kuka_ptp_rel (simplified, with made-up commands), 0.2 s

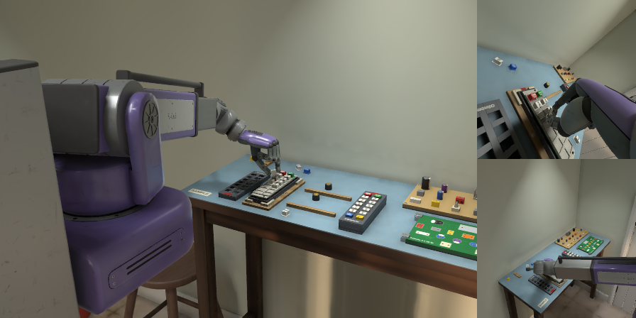R joints -21 76 162 -54 -81 93, 703 75 62, 3 -29 -96, 45 -85 27, 0, tips 15 37 122, 16 63 122, 7 32 71, -8 28 65, -17 31 57. Torso joints 681. Base. Camera -411 -571 559, 78 53 -34, 55 -83 -3

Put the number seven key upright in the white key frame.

PTP_REL {A1 -0.75, A2 -0.09, A3 27.3, A4 1.75, A5 -12.73, A6 8.33}
GRIP(0.1)
